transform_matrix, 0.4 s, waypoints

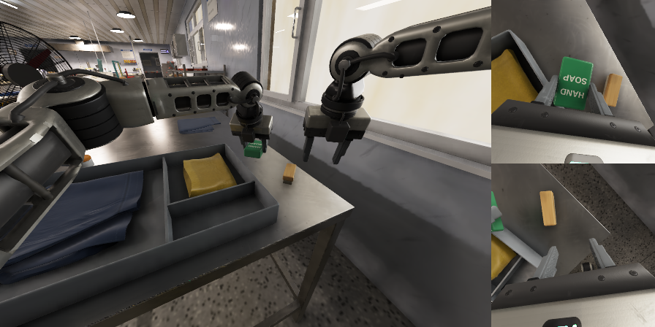R 515 -105 137, 24 -1 -97, -1 -100 0, 60. L 622 72 102, 47 -7 -88, -14 -99 0, 55. Base. Head 10 30. Camera 129 16 326, 85 15 -50, 17 -98 0
right matrix: 0.971 -0.012 0.239 0.515 -0.011 -1.000 -0.006 -0.105 0.239 0.003 -0.971 0.137; gripper: 0.060
left matrix: 0.870 -0.140 0.473 0.622 -0.123 -0.990 -0.066 0.072 0.477 -0.001 -0.879 0.102; gripper: 0.055
base: 0.000 0.000 0.000
head: 0.175 0.525

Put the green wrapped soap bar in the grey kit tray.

right matrix: 0.971 -0.086 0.225 0.552 -0.084 -0.996 -0.021 -0.080 0.226 0.002 -0.974 0.112
left matrix: 0.843 0.277 0.460 0.474 0.243 -0.961 0.132 0.122 0.479 0.000 -0.878 0.108; gripper: 0.050
